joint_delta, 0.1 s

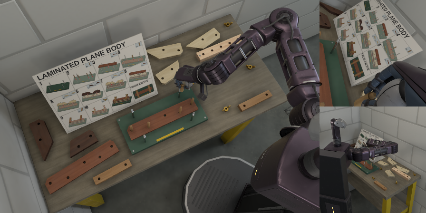R joints 92 58 -100 129 50 -72 77, 465 -159 182, 0 0 -100, 100 4 0, 7, tips 13 27 105, 20 47 106, 5 47 105, -8 36 47, -18 35 43. Torso joints 719. Base. Camera 324 287 1177, 16 -31 -94, -87 -49 1

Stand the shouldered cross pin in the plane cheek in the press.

R455413482458445518530493t501509498i499494498m500496498r499500500l500500500 B500500500
